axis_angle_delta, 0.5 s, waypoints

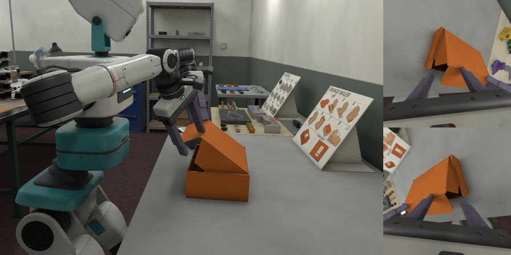R 371 -164 167, 29 44 -85, -46 -71 -53, 85. L 383 75 168, 25 -47 -85, 38 -76 53, 82. Base. Camera 418 -1122 421, -5 97 -22, 100 6 2

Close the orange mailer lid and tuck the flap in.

right position: -0.3 0.3 0.5; rotation: -0.56 0.53 -0.64 9.9; gripper: 8.2
left position: 3.2 0.3 1.2; rotation: 0.20 0.10 -0.98 6.8; gripper: 9.0
base: 0.0 0.0 0.0
